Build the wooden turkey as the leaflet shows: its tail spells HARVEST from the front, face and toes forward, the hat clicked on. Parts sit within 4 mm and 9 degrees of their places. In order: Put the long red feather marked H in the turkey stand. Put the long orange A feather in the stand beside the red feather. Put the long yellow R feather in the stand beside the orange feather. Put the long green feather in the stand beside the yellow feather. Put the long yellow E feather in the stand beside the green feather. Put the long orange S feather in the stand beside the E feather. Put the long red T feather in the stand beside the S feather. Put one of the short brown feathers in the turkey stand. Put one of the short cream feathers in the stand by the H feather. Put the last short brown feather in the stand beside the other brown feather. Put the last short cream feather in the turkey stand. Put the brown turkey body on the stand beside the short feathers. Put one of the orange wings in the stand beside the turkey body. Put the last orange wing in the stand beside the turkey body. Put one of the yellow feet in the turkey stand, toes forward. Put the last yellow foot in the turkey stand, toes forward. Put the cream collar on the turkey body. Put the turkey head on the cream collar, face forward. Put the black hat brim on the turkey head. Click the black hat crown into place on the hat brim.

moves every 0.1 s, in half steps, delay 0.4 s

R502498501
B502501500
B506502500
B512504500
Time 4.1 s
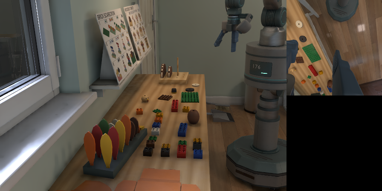C519 R614578666500600501568501427090e668454719

B518506500
B524509500
B530511499
B536513499
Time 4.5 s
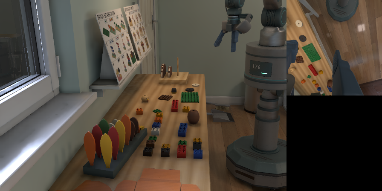C519 R613578664500600500568501427090e666454716

B542515499
B547517500
B551519500
B556520499
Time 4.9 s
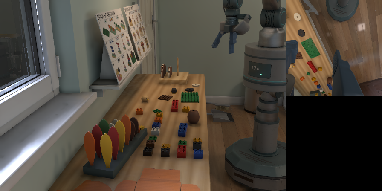C519 R607578653500600500568501427090e660454705

B560521499
B563523499
B565524499
B568524499
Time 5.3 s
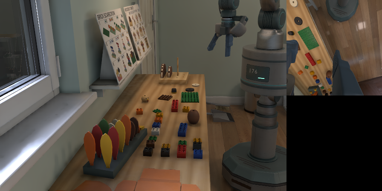C519 R597578633500600500568501427090e650454685

B570525499
B571526499
B572526499
B572526499
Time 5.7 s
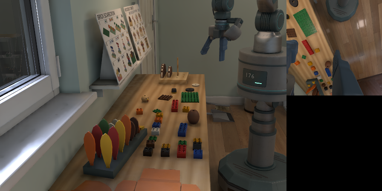C519 R583578608500600501568501426090e636454660

B572526499
B571526499
B570525499
B567524499
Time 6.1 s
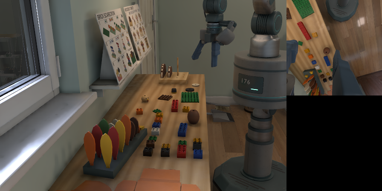C519 R568578580500600501567501426090e621454632

B565523499
B562522499
B558521500
B554520500
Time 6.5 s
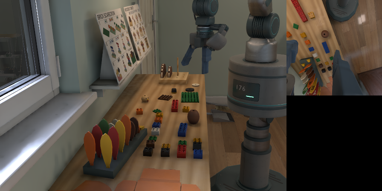C519 R553578553500600501567501426090e607454605

B550518499
B545516499
B540515499
B535513500
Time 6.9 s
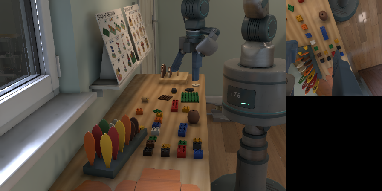C519 R540578530500600501567501426090e594454582

B529510500
B523508500
B516506499
B510504500
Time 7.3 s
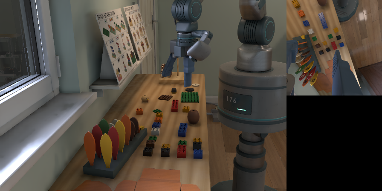C519 R531578514500600501567501426090e586454566

hold
hold
hold
hold
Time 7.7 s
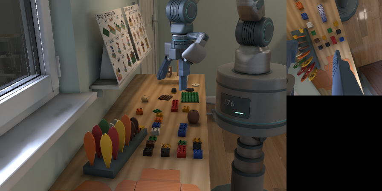C519 R528578507500600501567501426090e582454559

hold
R493500500500498500460
R484502499500494500460
R475504499500486500460
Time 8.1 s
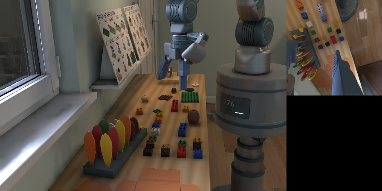C519 R528578507500600501567501426090e582454559

R469504497499480502460
R464504497501472503468
R463506496501466503500
R460506497502462501500
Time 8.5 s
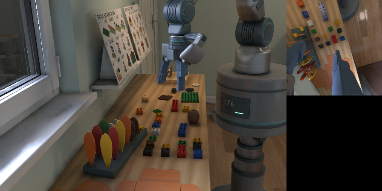C519 R524579507500600501571501429051e579455558

R457506497502462501500
R455506496501462503500
R456508494501462503500
R458508495501462503500
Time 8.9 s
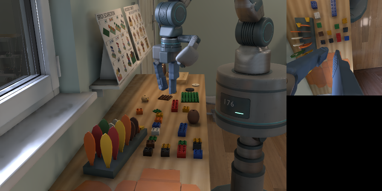C519 R516580506499600501585502447019e574459556

R458508495502462501500
R458506495499462502500
R456506494499462502500
R455506496501462503500
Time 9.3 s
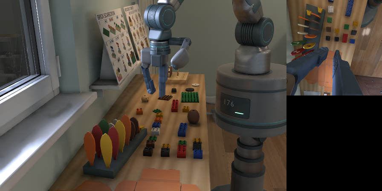C519 R507582505498600502596503473019e569463554

R458508495503462502500
R458508495502462501500
R458506495501462503500
R457506497501462503500
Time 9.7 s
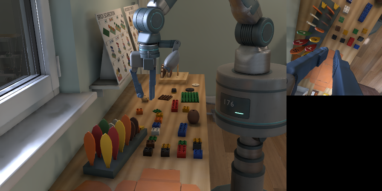C519 R497584503497600501600503501019e563468552

R458508495503462502500
R456508494503462502500
R458510495502460501500
R458508495502462501500
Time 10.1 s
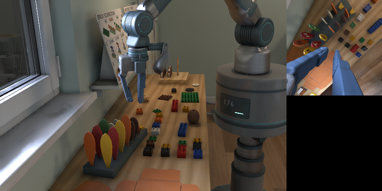C519 R488586502496600502596504528019e558473550

R458508495502462501500
R458510495502462504500
R458510495502462504500
R459510494502462501500
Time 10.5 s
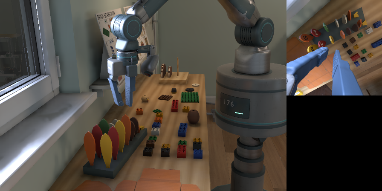C519 R479589501495600503584503554019e552480548

R459512494502462501500
R460514497503462502500
R462512498503464502500
R467512496502468501500
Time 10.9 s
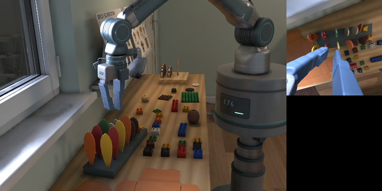C519 R470591500494600503566502575019e546487546

R472512497502472501500
R473516498502478501500
R475518499501484503500
R482518498
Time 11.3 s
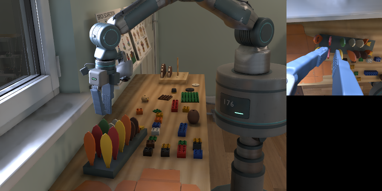C519 R461594499493600503544500590019e541496545

R491512499
hold
R502500501
hold
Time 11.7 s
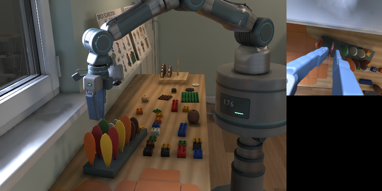C519 R456598498492600503533500595019e538503544

hold
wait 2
R506496501
R506494501
hold
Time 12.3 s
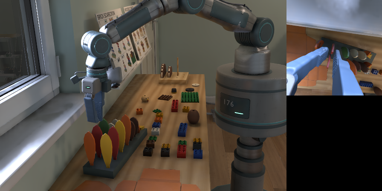C519 R455599498492600503533500594019e538504544

hold
R503498499
hold
R503502502
R503508502
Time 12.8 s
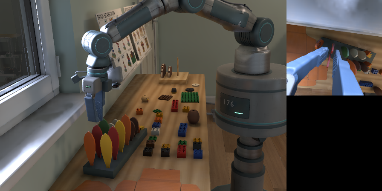C519 R456599498491600503533500594019e538503544

R501518503
R499526502502500501500
R499534502
R500536500
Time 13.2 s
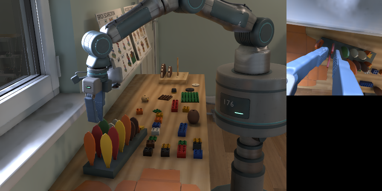C519 R456600498492600503533500594019e538504544

R500532500
R499524497
R498516496
R500510496
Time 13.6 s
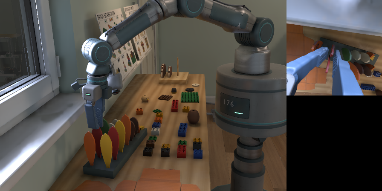C519 R455607498491600504533499594019e536508543

hold
hold
hold
R502498501500500500481
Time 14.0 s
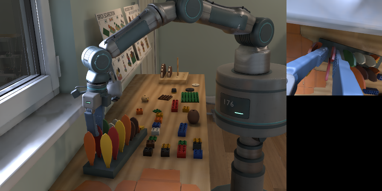C519 R454612498491600504533499594019e535512542

hold
hold
R503496502
hold
hold
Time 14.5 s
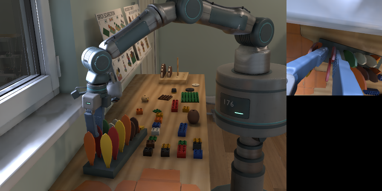C519 R454612497491600504533499594015e535513542

hold
hold
R503488499
R504476500
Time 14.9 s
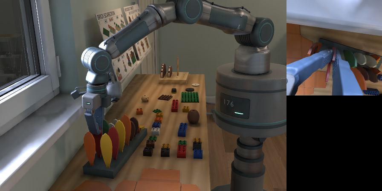C519 R454612498491600504533499594005e535512542

R504462500
R503452502
R505438503
R507424507
R512404512
R516392517
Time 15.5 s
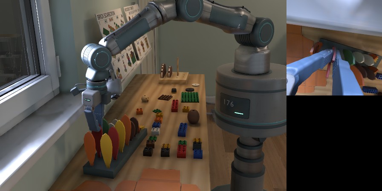C519 R454607498491600504533499594005e536509543

R519388519
R521394523502504497500
R523408531507508497500
R528424546508512498500
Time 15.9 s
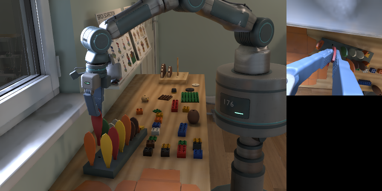C519 R455590499491600504533499594005e540497546

R536444564511516497500
R544456581514522497500
R550474594518526497500
R554486603521528496500
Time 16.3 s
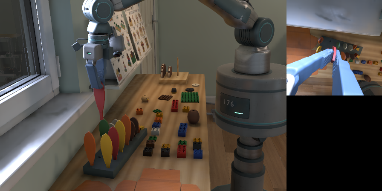C519 R459570505492599506536497593005e546486550

R555496606523528497500
R553504608522528499500
R553510608523528500500
R553514608523528500500
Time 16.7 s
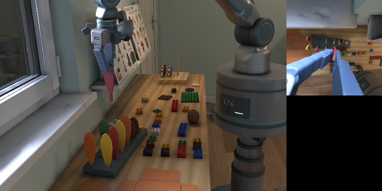C519 R468562522495598517551488585005e553473558

R552518607522528502500
R551522604523526505500
R550524606525526506500
R551524604525526506500
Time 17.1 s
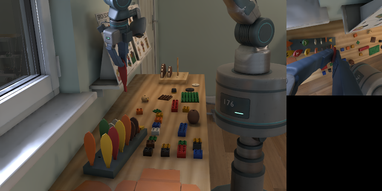C519 R479564544500595532567476571005e558465564

R550524606524526507500
R548524605524526507500
R547526606525524508500
R545526607525524508500
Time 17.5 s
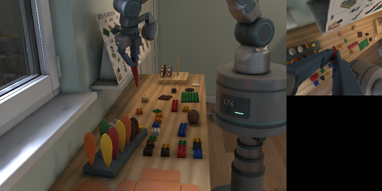C519 R489568566504589546579469552005e561461570

R543524606524522510500
R542524608525522513500
R540524607525522513500
R537524607525520513500
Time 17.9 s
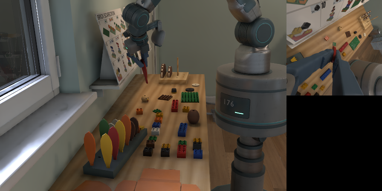C519 R499574588509580559589467532005e561460575

R535524608527520514500
R534524610527518514500
R531524610526518516500
R530522612527518517500
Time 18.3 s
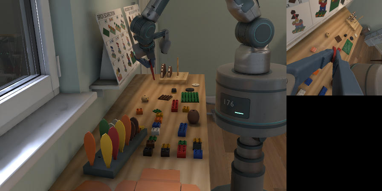C519 R507579610513571570595471512005e558461581

R527522613527516517500
R523522612527514517500
R518522612526512516500
R515522613521510515500
